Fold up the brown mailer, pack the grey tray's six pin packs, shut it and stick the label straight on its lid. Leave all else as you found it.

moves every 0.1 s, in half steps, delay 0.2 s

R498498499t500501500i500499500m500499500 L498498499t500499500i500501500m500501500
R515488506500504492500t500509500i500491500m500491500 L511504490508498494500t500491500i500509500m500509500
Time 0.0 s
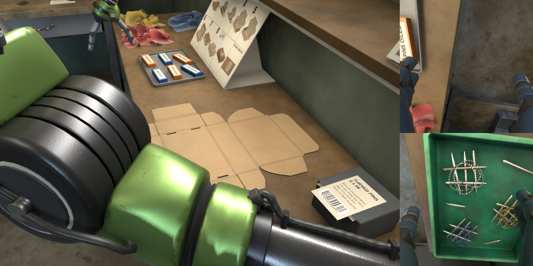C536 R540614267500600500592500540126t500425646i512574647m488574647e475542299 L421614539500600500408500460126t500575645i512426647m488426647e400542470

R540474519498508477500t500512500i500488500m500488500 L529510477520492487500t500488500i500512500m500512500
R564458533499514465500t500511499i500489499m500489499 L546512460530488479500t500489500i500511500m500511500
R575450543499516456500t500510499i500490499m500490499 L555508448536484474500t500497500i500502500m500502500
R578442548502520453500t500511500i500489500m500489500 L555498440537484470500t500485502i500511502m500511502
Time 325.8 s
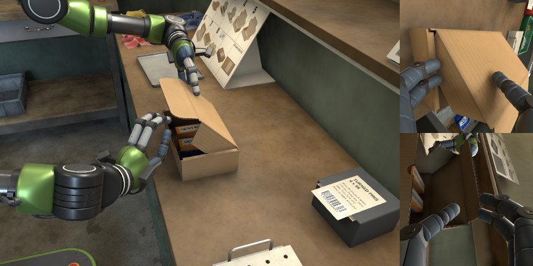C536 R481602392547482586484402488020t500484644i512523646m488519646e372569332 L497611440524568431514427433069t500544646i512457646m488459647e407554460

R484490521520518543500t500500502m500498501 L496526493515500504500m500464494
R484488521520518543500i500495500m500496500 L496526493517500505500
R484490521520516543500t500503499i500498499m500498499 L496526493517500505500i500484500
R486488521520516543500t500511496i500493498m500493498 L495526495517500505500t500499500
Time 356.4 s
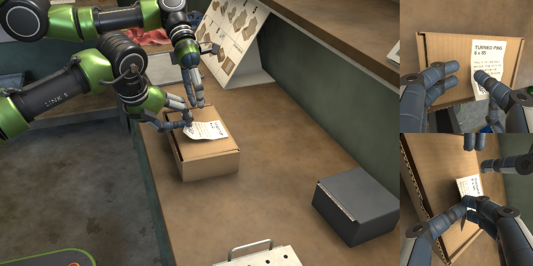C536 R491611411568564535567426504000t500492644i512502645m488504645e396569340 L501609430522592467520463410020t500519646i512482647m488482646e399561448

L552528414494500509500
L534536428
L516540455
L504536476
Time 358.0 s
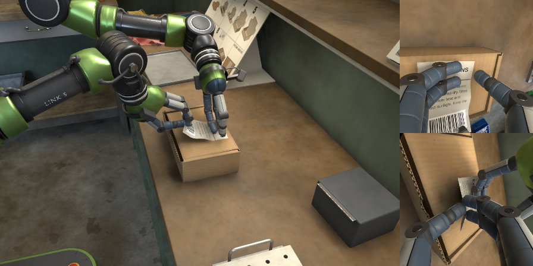C536 R491611411568564536567426504000t500491644i512504645m488505645e396569341 L513617412516591463522460411016t500519646i512485645m488486645e417550444

R488496497t500493501i500509501m500508501 L496516499500500500500i500489503m500488504
R486496496t500492500i500509501m500508501 Li500488503m500487504
R486496496t500493500i500507501m500506501 Lm500486504
R500498500t500496500i500504501 L498498499i500487504m500485504
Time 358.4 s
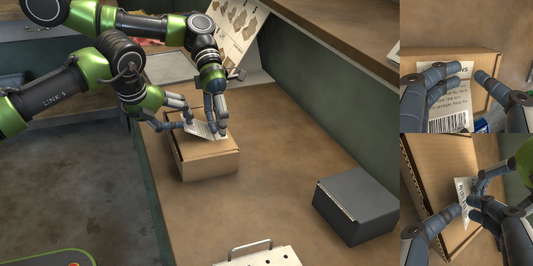C536 R491610411569564535567426504010t500483645i512510645m488511645e396569340 L513617412515591463523460411017t500519646i512485646m488485646e417550444

Rm500502501 Li500487504
Li500487504m500485504
Ri500501500
Rt500501500 Lm500488503
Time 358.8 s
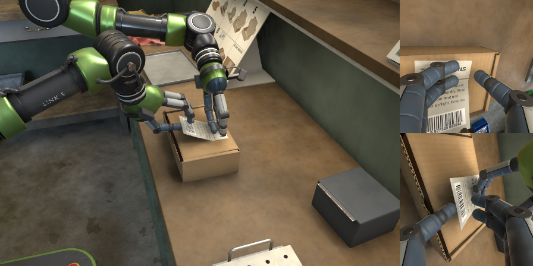C536 R491610411568564536567426504020t500478646i512515646m488515646e395569340 L513616412515591463522460411020t500519646i512481647m488482647e417550444

Rt500502500
Li500491502
Rt500502500 Li500492501m500490502
Rt500502500
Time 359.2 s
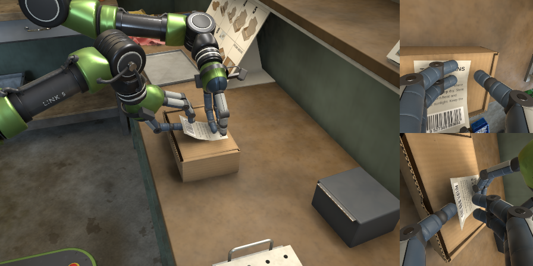C536 R491610411568564536567426504020t500479646i512516646m488516647e396569340 L513615412516591462522460411022t500519646i512480648m488480648e416550443

R496500501 Lm500491502
R490500499 Li500493501
R488500499 Li500494501m500491502
Li500495501
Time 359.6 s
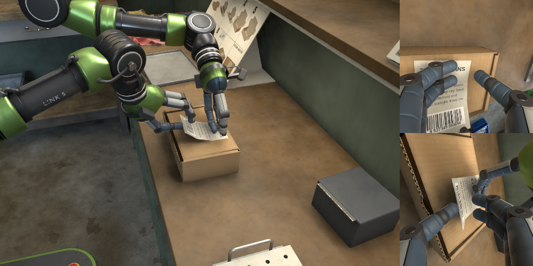C536 R491610411568564535567426504018t500481646i512516646m488516647e396569340 L513616412516591462522460411022t500519646i512479647m488481647e416550444

R494500498498500499500 Lm500491502
Rt500501500 Li500496502m500492502
R498500499t500502500 L497506503
hold
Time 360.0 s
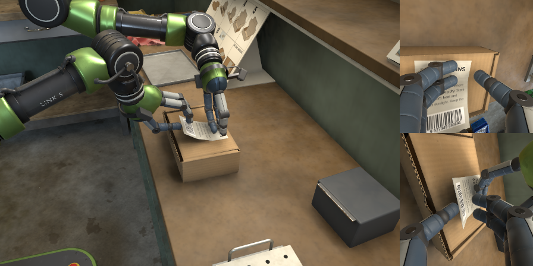C536 R490610411569564535567426504018t500481646i512516646m488516647e395570340 L513616412516591462522460411022t500519646i512479647m488481647e416551444

Li500497501
hold
Li500497501
Lm500493502
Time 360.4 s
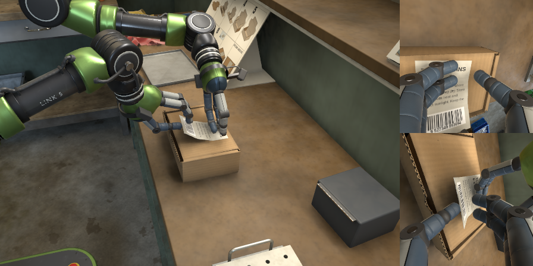C536 R489610411569564535567426505016t500483646i512516646m488516647e395570340 L513616412516591463523460411021t500519646i512480647m488481647e416550444

R499500498 Li500498501m500493501
hold
R499500496
Li500498501
Lm500494502
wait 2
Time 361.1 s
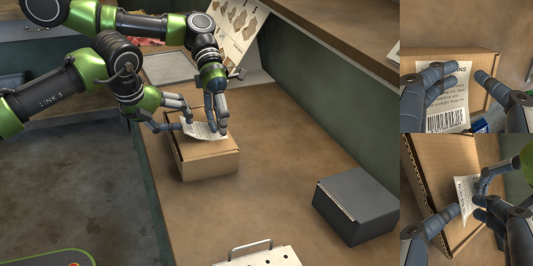C536 R490610410569564535567426505016t500483646i512516646m488516647e395570339 L513616412516591463523460411021t500519646i512481647m488481646e416550444

Li500499501m500495502
R496498499 Li500499500
R494498498
R490498497 Lm500495502
R488500497
R488500497
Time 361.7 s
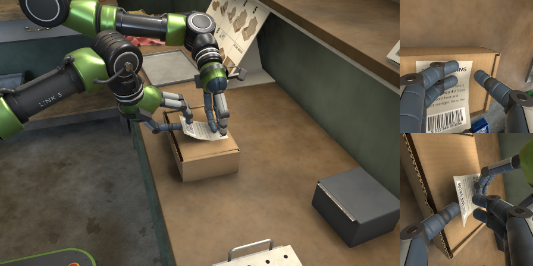C536 R489610410569564535567426505016t500483646i512516646m488516647e394570339 L513616412516591463523460411020t500519646i512482647m488481646e417550444

R488500497 Lm500495502
R488498497
R488498497
R488500497
